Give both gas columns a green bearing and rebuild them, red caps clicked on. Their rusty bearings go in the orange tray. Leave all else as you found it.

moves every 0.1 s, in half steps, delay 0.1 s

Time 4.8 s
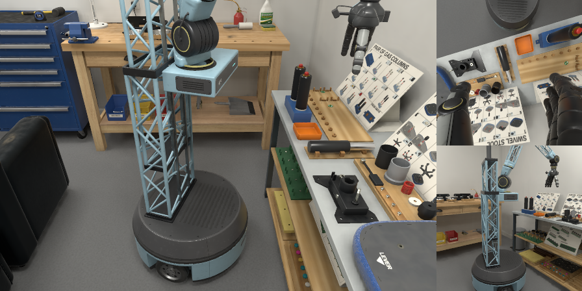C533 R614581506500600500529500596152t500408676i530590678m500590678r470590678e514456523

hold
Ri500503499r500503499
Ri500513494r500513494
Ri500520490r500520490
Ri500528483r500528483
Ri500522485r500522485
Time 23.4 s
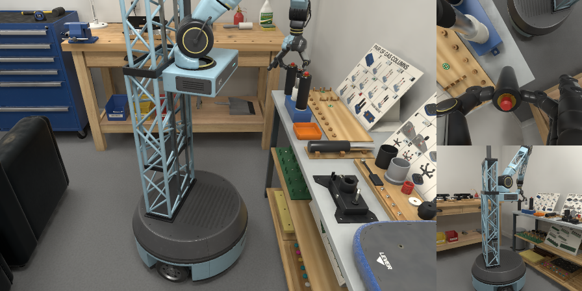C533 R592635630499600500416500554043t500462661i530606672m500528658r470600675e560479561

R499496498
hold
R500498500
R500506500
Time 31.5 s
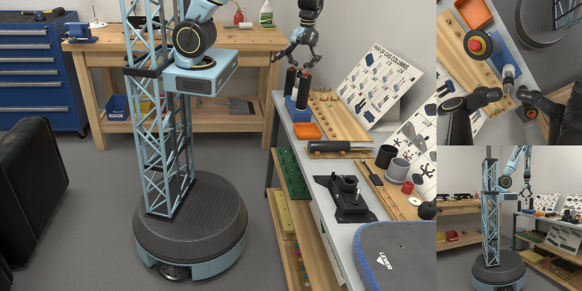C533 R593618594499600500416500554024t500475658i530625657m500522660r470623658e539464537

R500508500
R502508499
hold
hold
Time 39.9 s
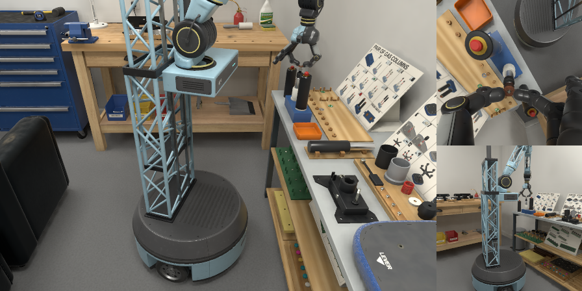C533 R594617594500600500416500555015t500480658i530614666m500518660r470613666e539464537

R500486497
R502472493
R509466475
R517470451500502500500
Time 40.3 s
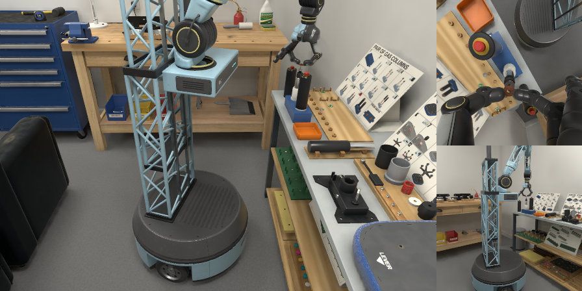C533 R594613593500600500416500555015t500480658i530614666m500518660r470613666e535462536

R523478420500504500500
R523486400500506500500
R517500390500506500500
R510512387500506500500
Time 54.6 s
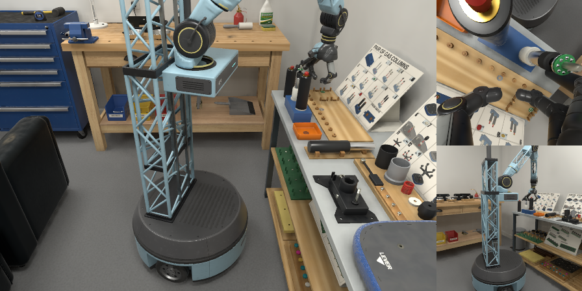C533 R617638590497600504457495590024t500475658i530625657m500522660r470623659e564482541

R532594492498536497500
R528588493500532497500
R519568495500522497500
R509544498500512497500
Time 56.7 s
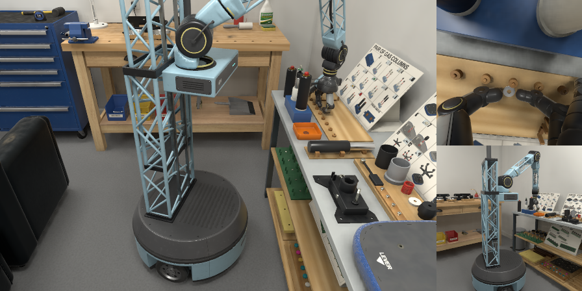C533 R625668588499600503484497599023t500476657i530625657m500522660r470623659e579499551

R501502502t500504501m500495500
R500500503
R500500503m500495500
Rt500503501m500496500
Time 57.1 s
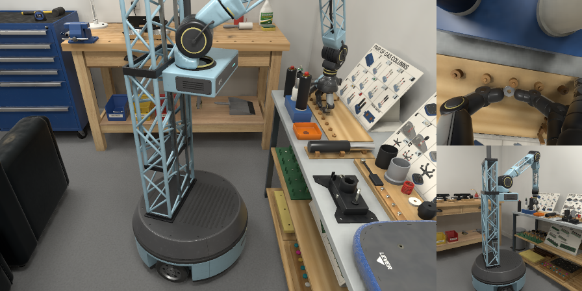C533 R625668588499600503484497599017t500479658i530625657m500518661r470623659e579499551

Rt500499500i500499501m500498499r500501499
Ri500494505m500497498r500499501
Ri500493506r500497502
Ri500493506r500497502
Ri500494505m500498499r500498502
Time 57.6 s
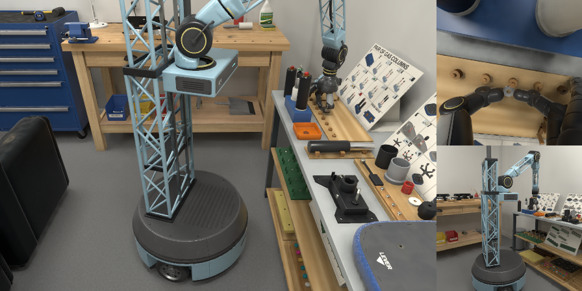C533 R625668588499600504484496599017t500478657i530618662m500518660r470620661e579499551

R500498500r500494504
R500486500t500501500
R498470501500496500500t500502500m500498499r500496503
R493442508500486500500r500498502
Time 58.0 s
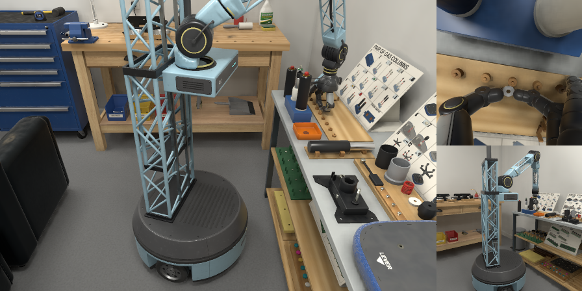C533 R625666589499600504484496599017t500478657i530615665m500517660r470614665e579498550

R485420517500478500500
R477406523500470500500i500499500
R473404527500464500500
R468404528500460503500i500499501r500500499
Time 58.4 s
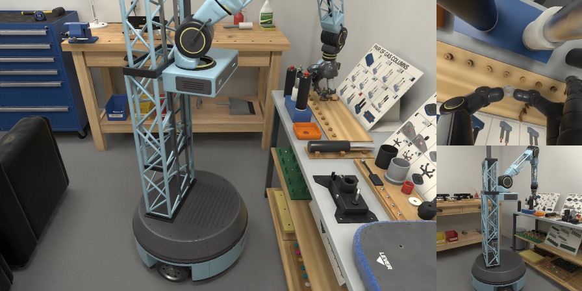C533 R620647593500600503463497593016t500478658i530613666m500518660r470613666e568485546

R463406527500460503500
R457408524501458502500
R451410519501458502500e434448484
R445412511500460503500t500502499i500501499r500500501e429448485
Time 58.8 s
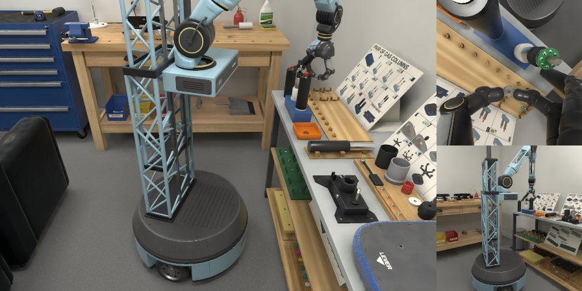C533 R613629597499600503439497579016t500478658i530613666m500518660r470613665e558477542

R438416506500462503500
R435428495500466503500
R433442487501472502500i500499500
R448466485501480502500r500501499
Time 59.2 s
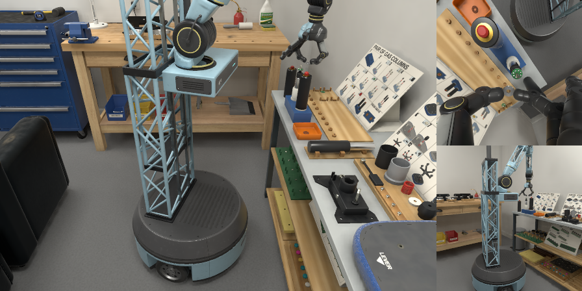C533 R598611596498600502419497559016t500478658i530614666m500518660r470613666e537463538

R466488486500488503500
R485500491500496503500
Rr500499500
hold
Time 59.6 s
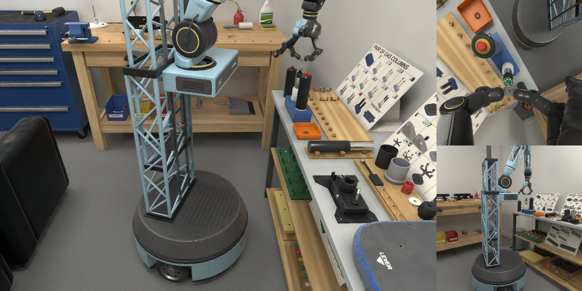C533 R594610594497600502416497555016t500478658i530613666m500518660r470614665e533461537

hold
hold
R500500500
R500506500
R500518500
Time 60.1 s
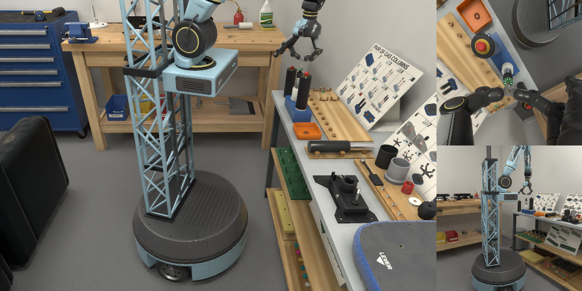C533 R593610594497600502416496555016t500478658i530613666m500518660r470613666e533461536

R501526502
R501530502
R500532500
R499530498
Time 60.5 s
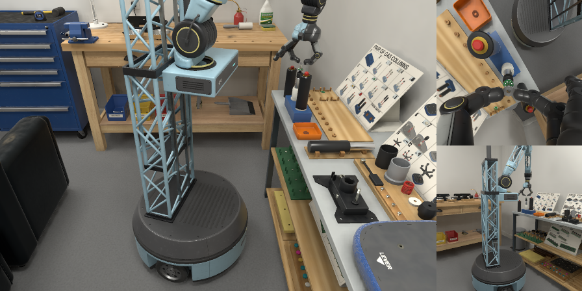C533 R594616595497600502416496555016t500478658i530613666m500518660r470613666e539464537

R499522498
hold
hold
hold
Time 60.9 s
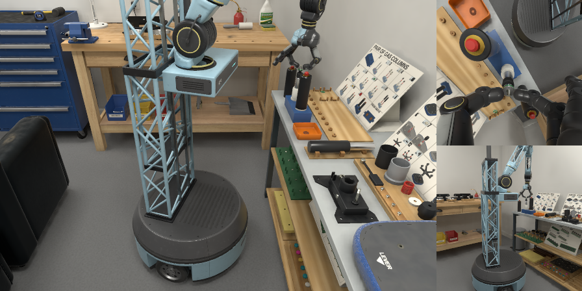C533 R594619595497600502416496555016t500478658i530613666m500518660r470613666e541465537

hold
Rt500501499m500499500
R500502500t500501500m500499500
Rt500499500m500501500
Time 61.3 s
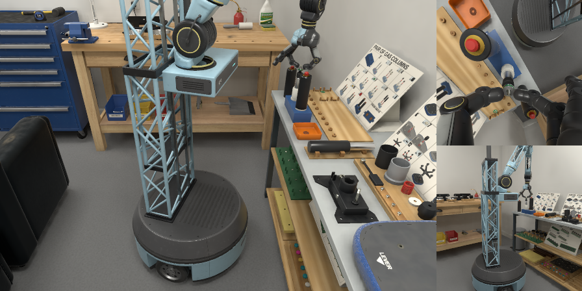C533 R594619595497600502416496555016t500478658i530613666m500518660r470613666e541465537

hold
Rt500498500m500502500
R500496500t500496500i500505497m500505500r500505497
R500484500499500498500t500493500i500508494m500508500r500508494
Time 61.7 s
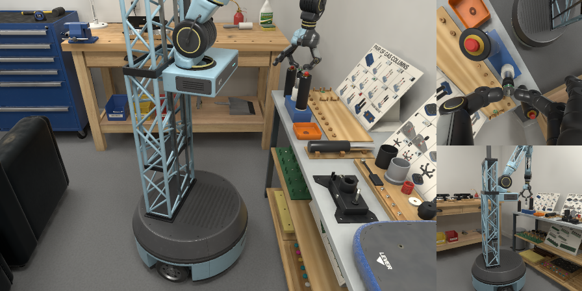C533 R594620595497600502416496555019t500477658i530613666m500519660r470613666e541465537

R500472500t500490500i500509493m500510500r500509493
R497466510499500498500t500489501i500507495m500511500
R499470521499500498500t500488505m500512504r500504496
R499486550t500488510i500502498m500512509r500503498
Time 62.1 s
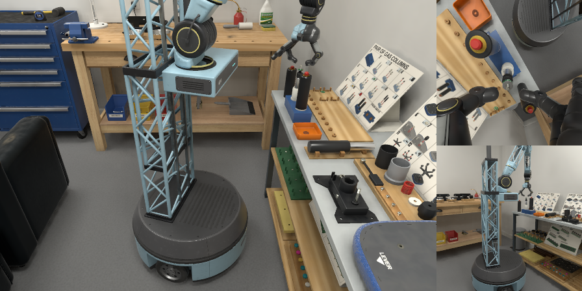C533 R593613597498600501416498555044t500465659i530624658m500532661r470623658e536462539

R498502575499500498500t500492509m500509510
R499518592i500503497m500505506
R497528599499500498500
R499536598
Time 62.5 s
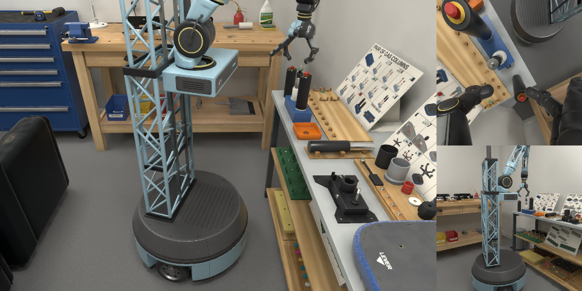C533 R593616615499600500416499555062t500457669i530622660m500542671r470624658e544466548

R497540589
R498534565
R499524537t500500499
R498512514
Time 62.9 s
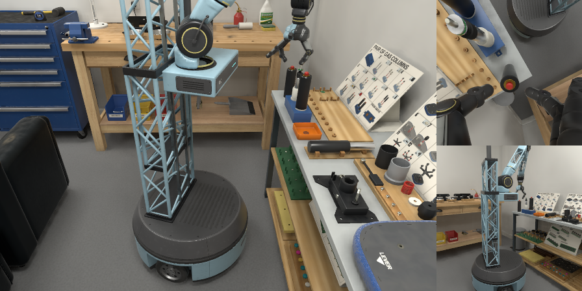C533 R592623629499600500416499555062t500457669i530623659m500542671r470624658e552472558

hold
hold
hold
R502516499
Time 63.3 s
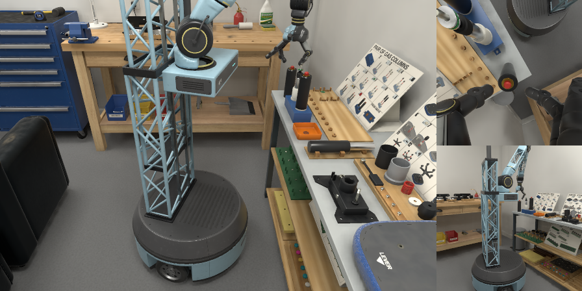C533 R592624630499600500416499555062t500457668i530623659m500542671r470624658e553473558

R502534499
R500548500
R497552500
R499548498
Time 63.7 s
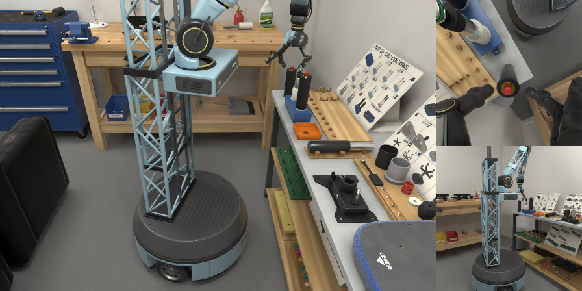C533 R592633629499600500416499555062t500457668i530623659m500542671r470624658e558477561

R500540500
R500522500
hold
hold
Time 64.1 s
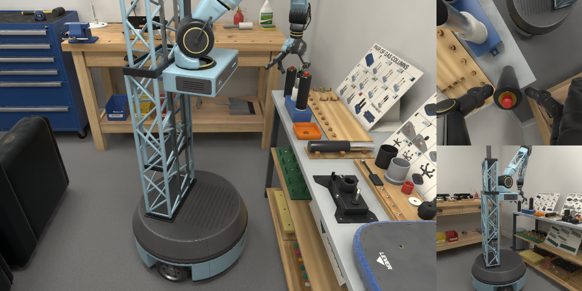C533 R592638629499600500416499555062t500457668i530623659m500542671r470624658e561480564

hold
Rt500502497i500502498m500498497
R500500500t500505492m500495492
Rm500495493
Rm500495493
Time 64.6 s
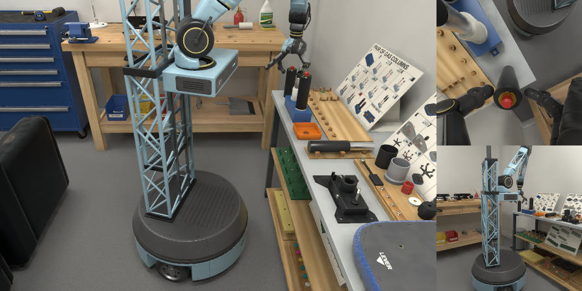C533 R592638629499600500416499555057t500459666i530622659m500539667r470624658e560479564

Rt500501499m500495496
Rt500496506
Rm500496499
Rm500495500
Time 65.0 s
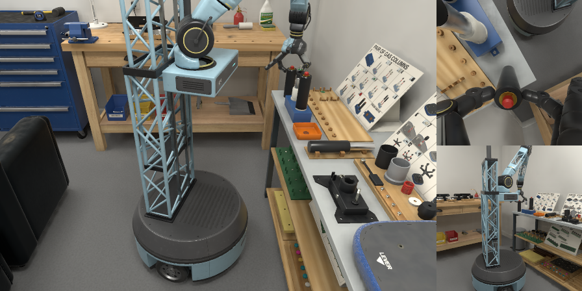C533 R592638629499600500416499555049t500460663i530622660m500532660r470624658e560480564

Rm500495500
Rt500505497m500497499
Rt500512492i500499500m500491496r500497502
Rt500517490i500496503m500485492r500494505
